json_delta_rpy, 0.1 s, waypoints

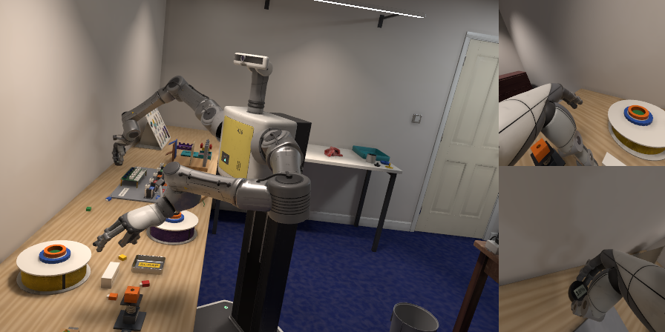R 336 -837 875, 0 -1 -100, 13 -99 1, 38, tips 14 24 134, 26 78 135, 7 79 135, -11 47 60. L 609 224 973, 37 -34 -87, -88 -43 -21, 104, tips 9 10 133, 25 -113 135, 7 -113 135, -11 -44 71. Base. Camera 870 1181 1513, -55 -79 -27, -83 53 14

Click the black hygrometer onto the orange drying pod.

{"right": {"position": {"x": 40.7, "y": 90.8, "z": 21.0}, "rotation": {"roll": 0.6, "pitch": 0.2, "yaw": 8.4}, "grip": 0.23, "thumb": {"thumb_x": 0.0, "thumb_y": 16.0, "thumb_z": -3.8}, "index": {"index_x": -1.1, "index_y": -7.3, "index_z": -1.4}, "middle": {"middle_x": -0.1, "middle_y": -8.5, "middle_z": -2.4}, "ring": {"ring_x": 0.0, "ring_y": -0.6, "ring_z": 0.1}}, "left": {"position": {"x": 0.0, "y": -0.3, "z": 0.2}, "rotation": {"roll": -0.2, "pitch": -0.2, "yaw": 0.0}, "thumb": {"thumb_x": -0.3, "thumb_y": -0.7, "thumb_z": 0.5}, "index": {"index_x": 0.5, "index_y": -0.6, "index_z": -0.2}, "middle": {"middle_x": 0.0, "middle_y": -0.1, "middle_z": 0.0}, "ring": {"ring_x": 0.0, "ring_y": 0.1, "ring_z": -1.6}}, "base": {"forward": -0.2, "left": -0.4, "turn_left": 0.0}}
